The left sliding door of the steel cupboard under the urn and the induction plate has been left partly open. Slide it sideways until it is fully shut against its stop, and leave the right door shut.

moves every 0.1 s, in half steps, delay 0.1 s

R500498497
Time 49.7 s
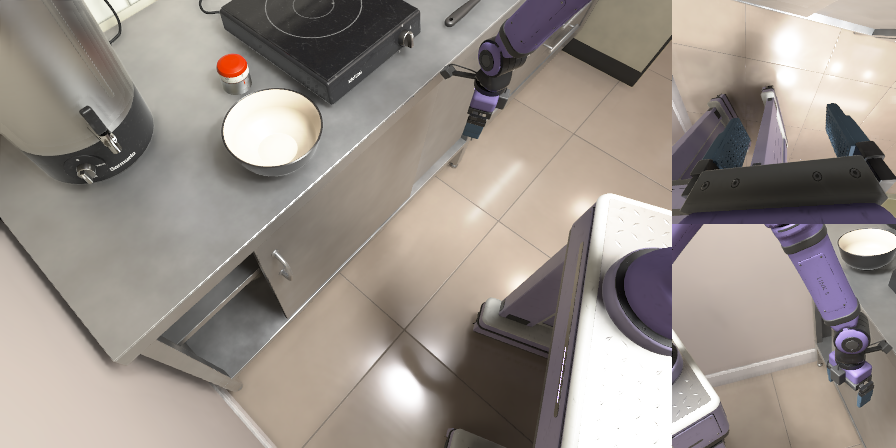C563 R579704426500600500537500593094e601562383

R493502490501500501500
R481510480503500506496
R466520466504500510500
R452528455505500514496
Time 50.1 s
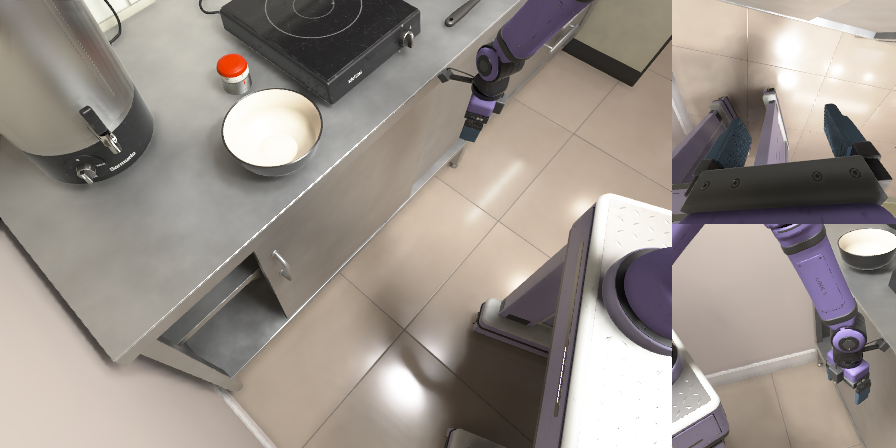C563 R575707422496600501537500593090e600563384

R439534442508500517500
R431540433509502521497
R428542430509500521500
R428542430509500521496
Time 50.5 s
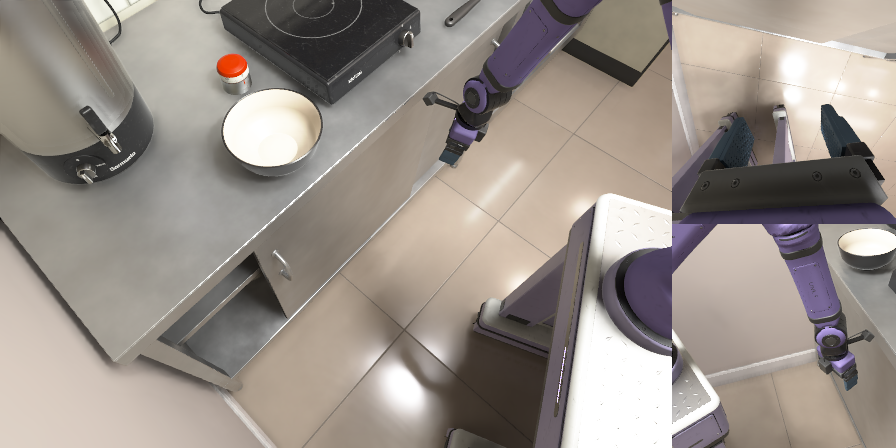C563 R563715411484598507538500593083e597566385

R427542429509500521500
R427542429509500521496
R427542429509500521500
R430542431509502521497
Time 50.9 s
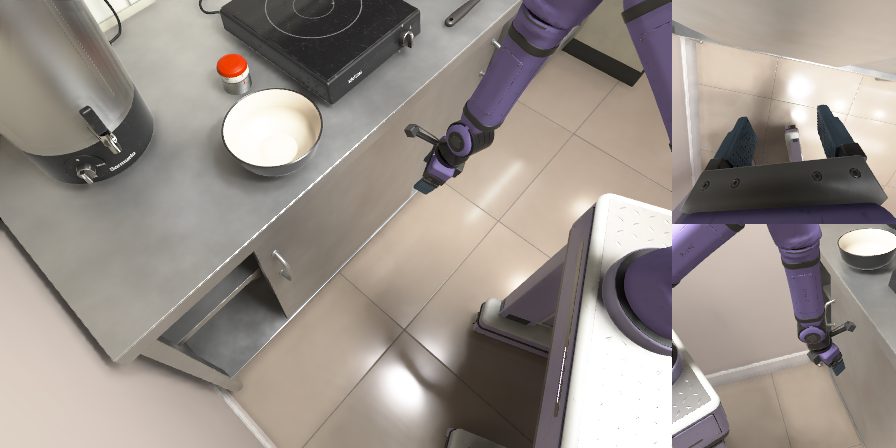C563 R547724396469594513538499593075e589575389

R430542431509500521500
R428542430509500521496e450572511
R427542429509500521500e446578507
R430540431509500521496e441578498
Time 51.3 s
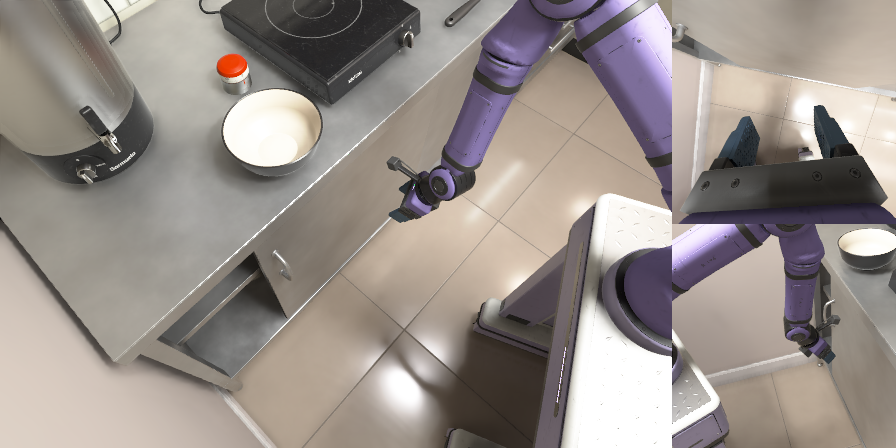C563 R531734381455587520539499592068e578589391

R428542430508500523500
R428542430508500523497
R430540431509500521500
R428540430509500521496
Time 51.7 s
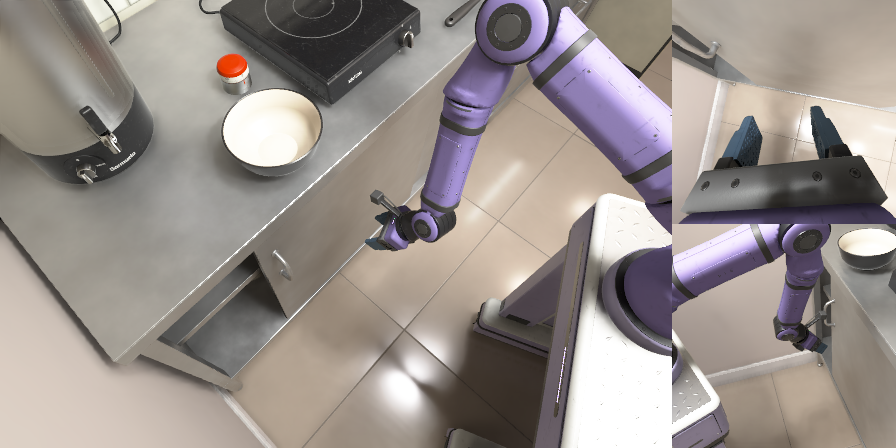C563 R513745364440576526539500592061e561611387

R430540431509500521500e440586466
R427542431509500521497e443588460
R427540434509502521500e446586455
R428540433509500521497e448584448
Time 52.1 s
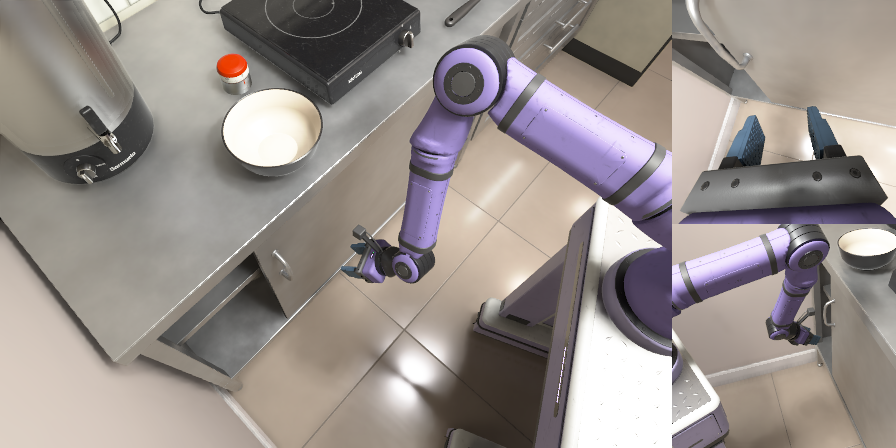C563 R499753352430565530539500592054e551625381

R434536439509500519500e456576448
R442530447508500517500
R456522459505500514500
R471514472503500509500
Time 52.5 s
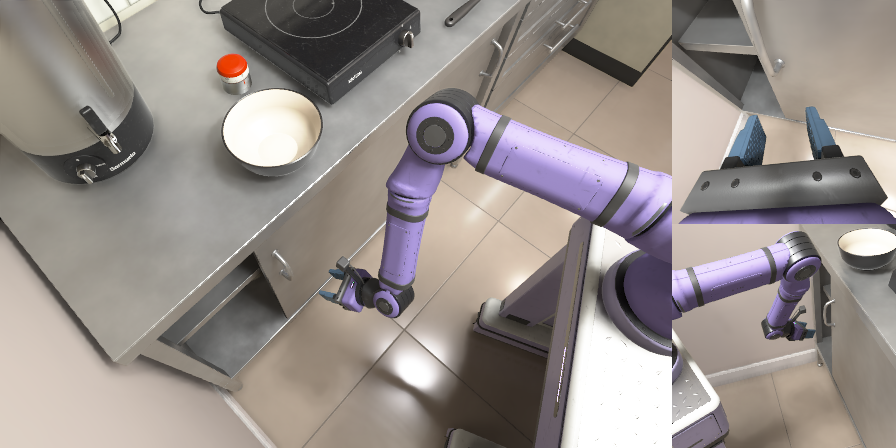C563 R485761339422553534540500592051e541641369

R482506484501500504500
R493502493
R499498499501500501500
hold
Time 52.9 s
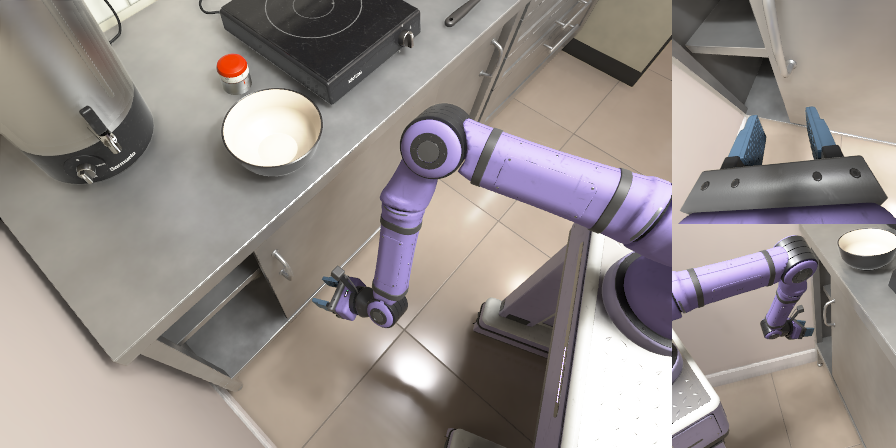C563 R482762336421550535540500592051e539646365

R503498500500500500497
R493494504
R478490512
R461486520
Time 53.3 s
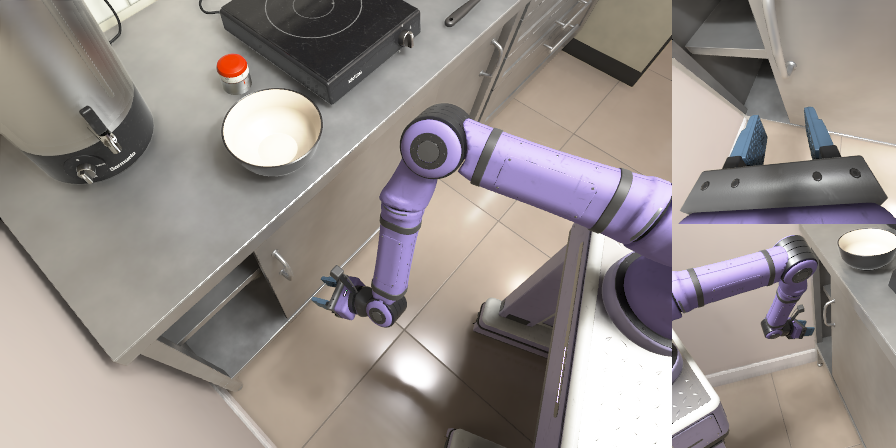C563 R479762337421550535540500592048e539645365

R451484524500498500495e501490504
R445484527
R444486528
R447488525
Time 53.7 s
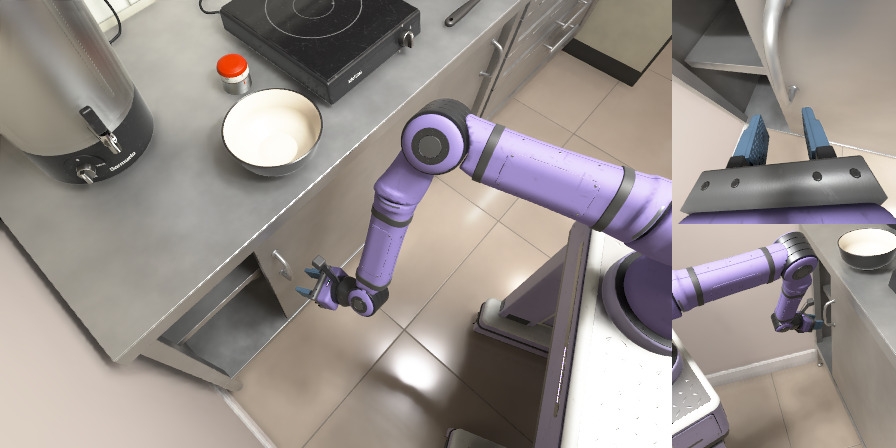C563 R468759343420550534539500592043e539643365

R451490524500500500497
R460492519
R474496511
R489496505
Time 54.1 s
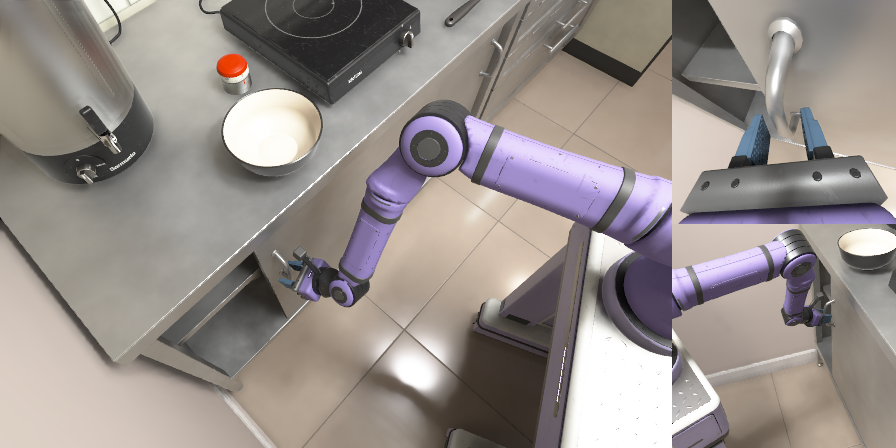C563 R459758347421550534539500592040e538642364

R497498503
hold
R501498499500500500460
hold
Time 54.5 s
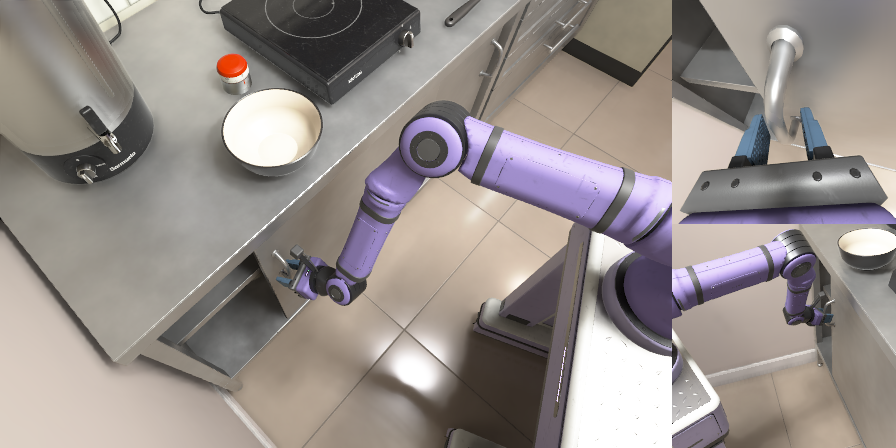C563 R458758348421550534539500592039e538643364

hold
hold
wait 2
R493498490e499508496
R482498478
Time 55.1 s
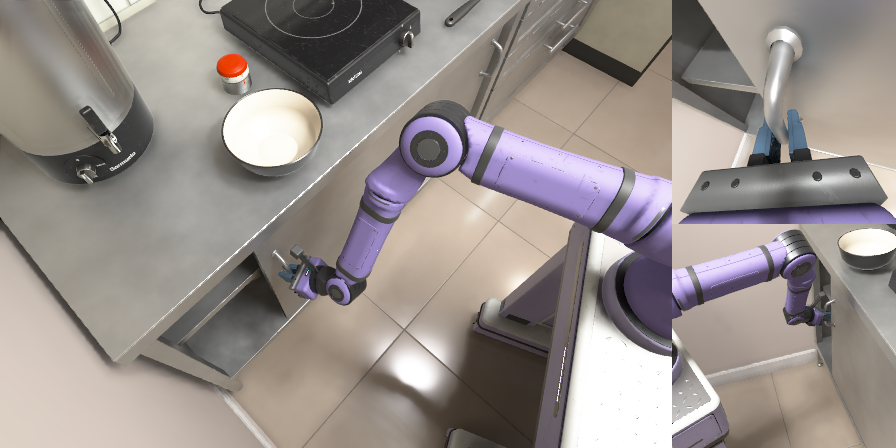C563 R458758348421550534540501592013e538643364

R467498462
R456498451
R448498442
R442498436
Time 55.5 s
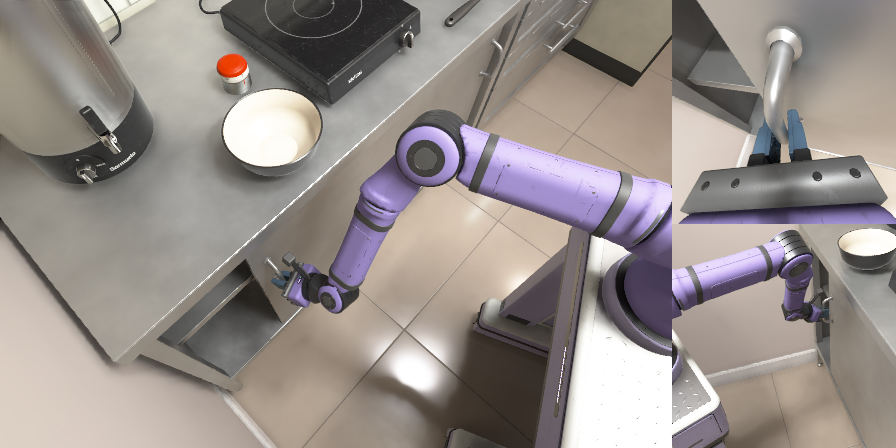C563 R453758342421550534540501592013e535644359

R437498433e475526441
R437498433
R440498436
R437498433
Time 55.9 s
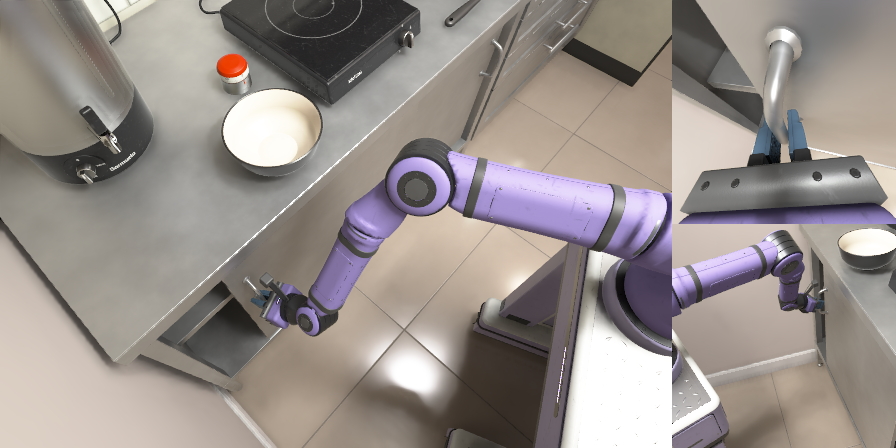C563 R441758329421551535541501591013e530649347

R438498435
R441498435e486536436
R438498435
R441498437
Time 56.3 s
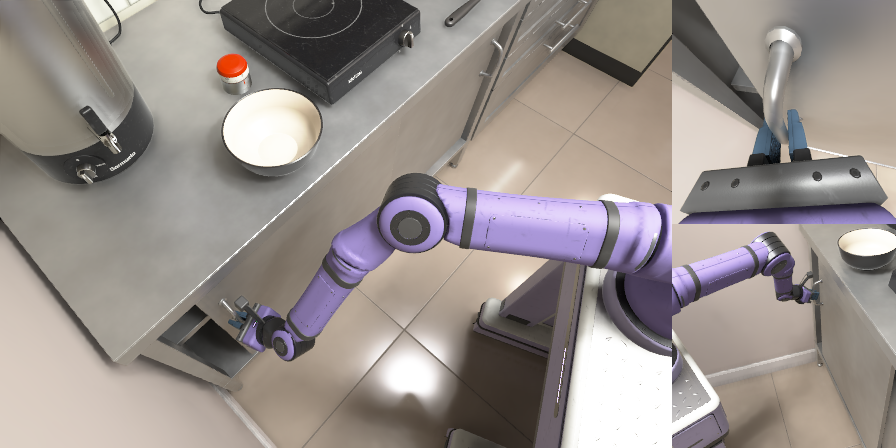C563 R428758316421551535541501591013e526654333

R451498445
R462498456
R470498465
R477498472
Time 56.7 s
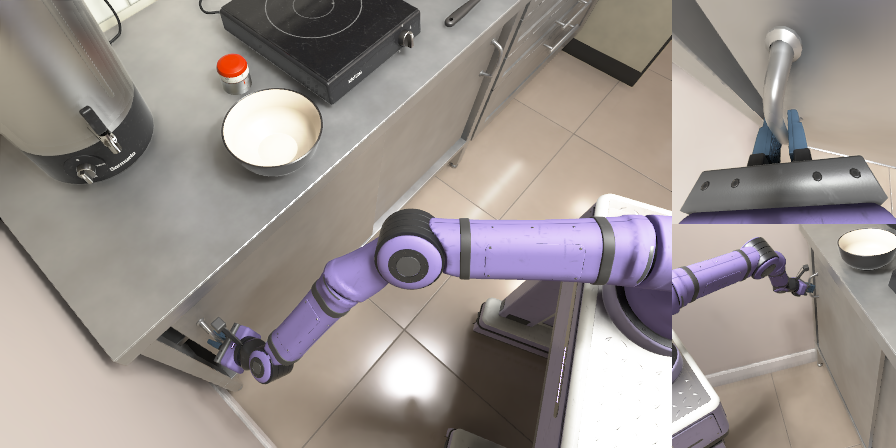C563 R417758304421551535541501591013e525662319

R482500478503498503500
R486500483
R489500486
R490500487
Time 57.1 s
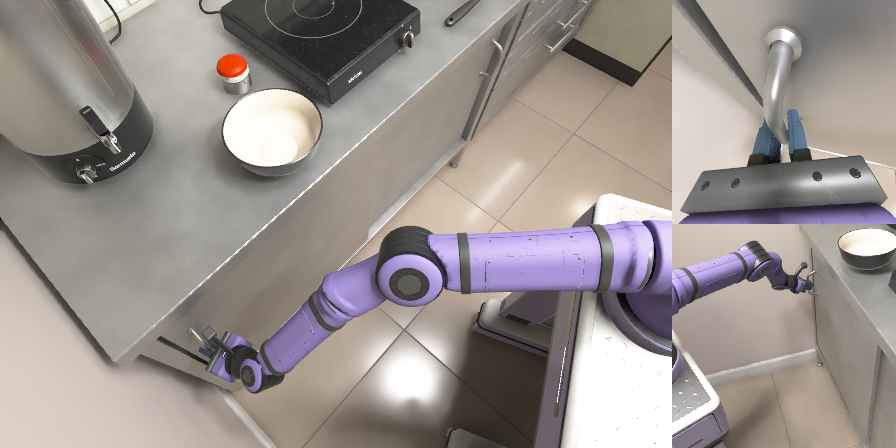C563 R413758301421551534540501591013e525664315

R490500487
R490500487
R488500484
R486500483
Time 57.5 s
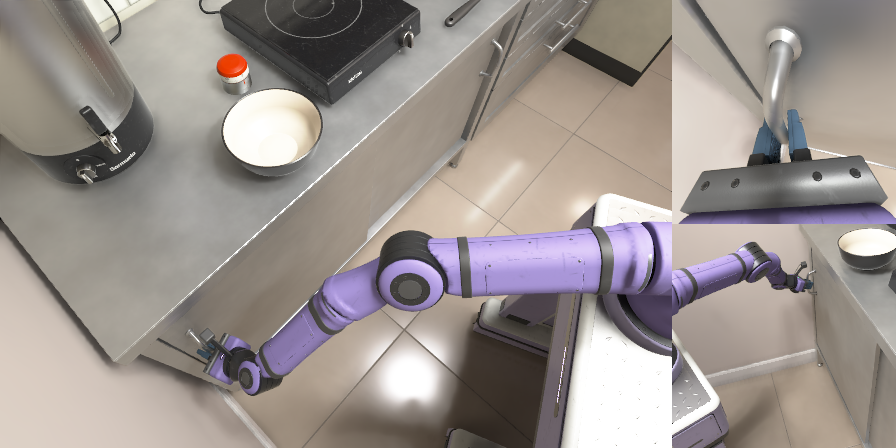C563 R413758300421551535541501591013e525665314

hold
hold
R492500488503496500517
R497500494501496501532
R499500499
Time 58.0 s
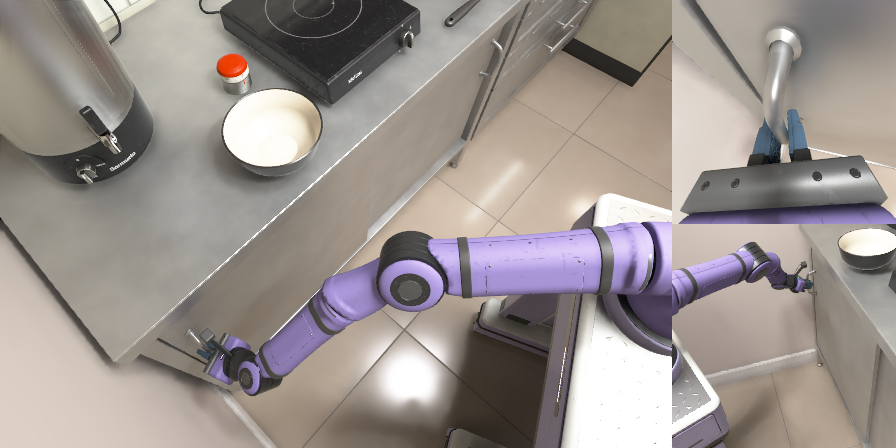C563 R413758300421551535541501591017e525665314

R504498504
hold
R506496500503500500509
R519496493
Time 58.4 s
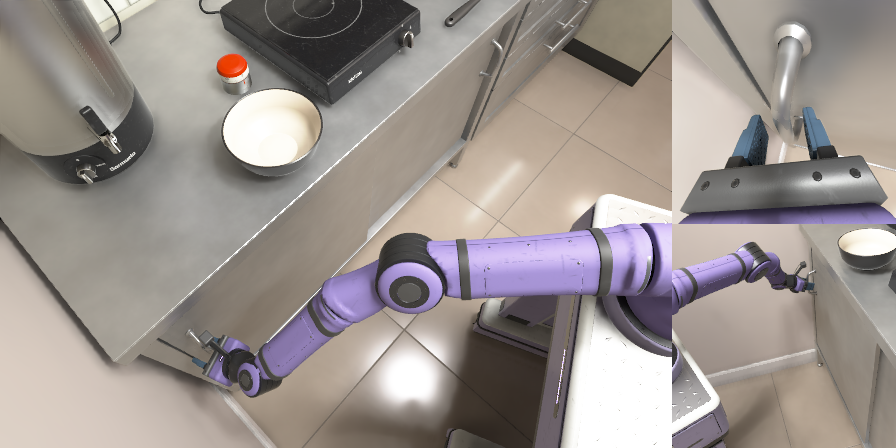C563 R412758299420550534540500592054e525665313

R536498485500500500519e498480518
R559498478
R576498470500500500515
R579498467
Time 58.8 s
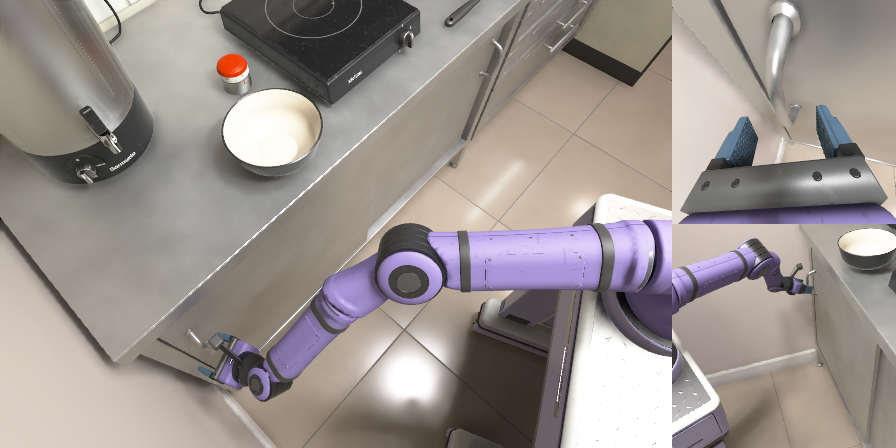C563 R422758296420550534540500592083e524658317

R572498471500500500506
R554498479e498484510
R537498484e500494508
R519498493
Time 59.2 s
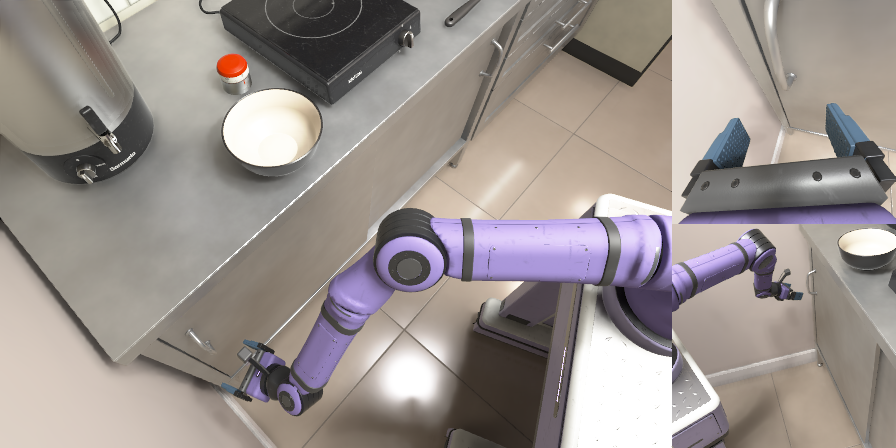C563 R435758290420550534539500592094e524654320

hold
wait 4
R501496499
hold
R503496500
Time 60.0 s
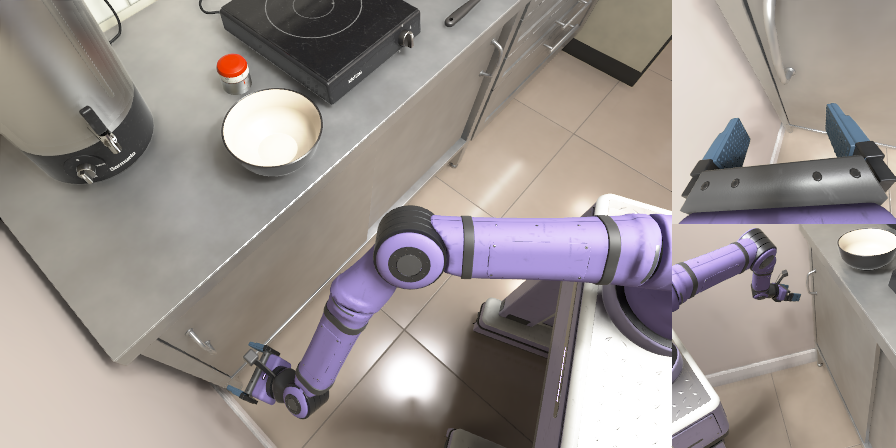C563 R437758289420550534539500592094e524654320

hold
hold
hold
hold
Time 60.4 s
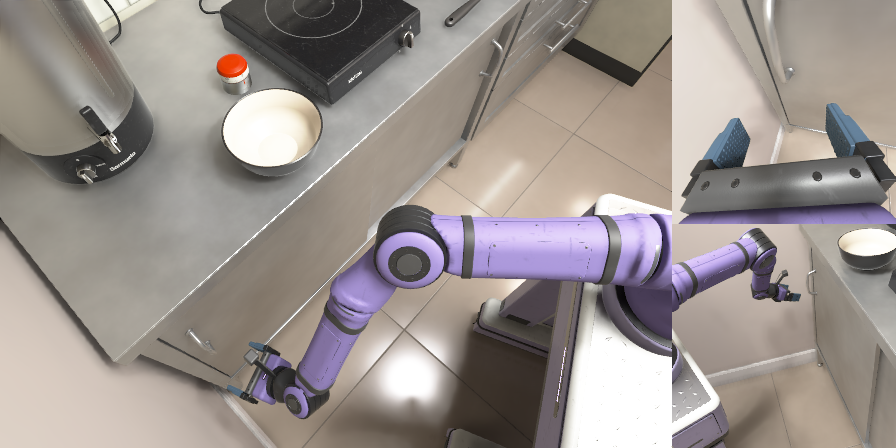C563 R437758289420550534539500592094e524653320

hold
hold
hold
hold
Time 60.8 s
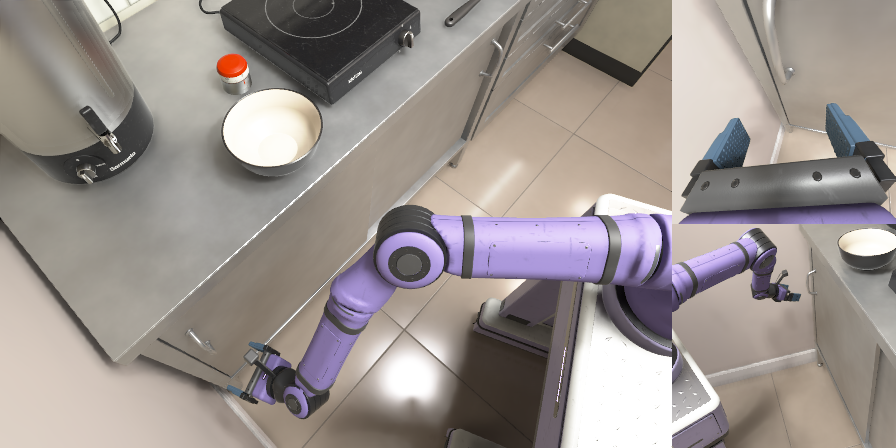C563 R437758289420550534539500592094e524653320

hold
hold
hold
hold
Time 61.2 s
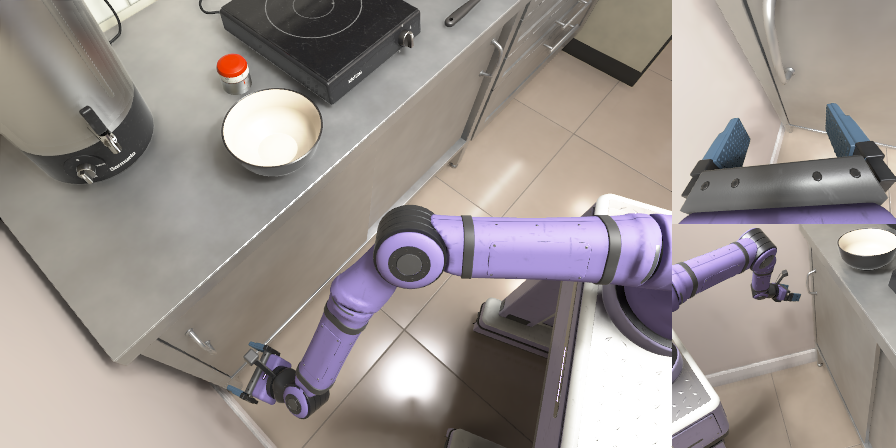C563 R437758289420550534539500592094e524653320

done
